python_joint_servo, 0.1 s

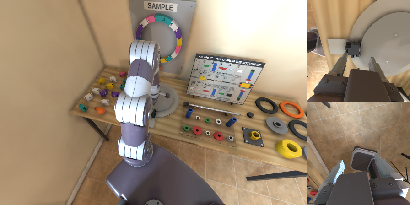R joints 55 10 25 133 1 12 9, 196 -383 835, 0 0 -100, -90 -43 0, 94. L joints 29 21 30 108 0 21 78, 355 350 811, 1 1 -100, 96 29 1, 66. Torso joints 626. Base. Head 40 54. Camera -4 46 1493, 45 38 -81, 64 -77 0
right.servo_j([0.961, 0.171, 0.436, 2.324, 0.019, 0.208, 0.150])
right.gripper.move(0.094)
left.servo_j([0.498, 0.360, 0.517, 1.883, -0.005, 0.368, 1.367])
left.gripper.move(0.066)
torso.move(0.626)
base.move(0.000, 0.000, 0.000)
head.move(0.698, 0.943)

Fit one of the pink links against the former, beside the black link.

right.servo_j([0.961, 0.171, 0.436, 2.324, 0.020, 0.208, 0.149])
left.servo_j([0.462, 0.445, 0.456, 1.752, 0.004, 0.483, 1.117])
head.move(0.695, 0.942)
